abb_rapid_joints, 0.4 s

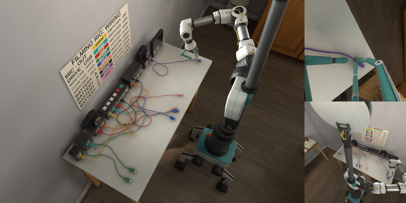R joints 121 65 -128 99 -81 95 4, 421 -396 16, -34 -16 -92, -84 -39 38, 18, tips 0 -29 167, 5 8 200, -7 5 199. Torso joints 247. Base. Camera 146 858 1367, 25 -47 -85, -88 -47 0
MoveAbsJ [120.9,65.2,-127.6,98.7,-81.4,94.9,4.2], vmax, fine, tool0;
g_MoveTo 17.9;
Set_thumb [0.0,-28.7,167.3];
Set_index [5.0,7.8,200.2];
Set_middle [-6.7,4.6,199.0];
Set_torso [247.2];
Set_base [0.0,0.0,0.0];

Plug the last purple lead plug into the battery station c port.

MoveAbsJ [125.3,65.6,-125.5,102.7,-86.5,99.7,-12.4], vmax, fine, tool0;
g_MoveTo 28.1;
Set_thumb [0.0,-28.7,167.2];
Set_index [-17.9,3.8,191.3];
Set_middle [13.6,3.0,191.3];
Set_base [0.0,-0.1,0.0];
